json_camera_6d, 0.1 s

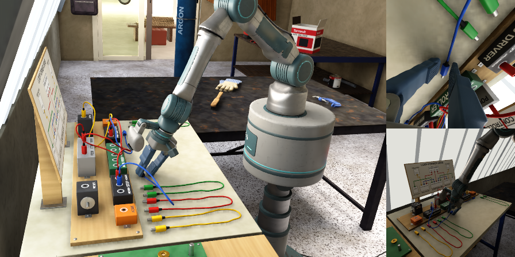R -173 143 1276, -48 82 30, -72 -18 -66, 23. Base. Camera 655, 7 -92 -38
{"arm": {"position": [-0.173, 0.143, 1.276], "rotation": [0.491, 0.541, -0.683, -0.725, -0.183, -0.665], "gripper": 0.023}, "base": [0.000, 0.000, 0.000]}

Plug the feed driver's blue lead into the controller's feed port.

{"arm": {"position": [-0.175, 0.148, 1.278], "rotation": [0.490, 0.541, -0.684, -0.726, -0.182, -0.664], "gripper": 0.017}, "base": [0.000, 0.000, 0.000]}
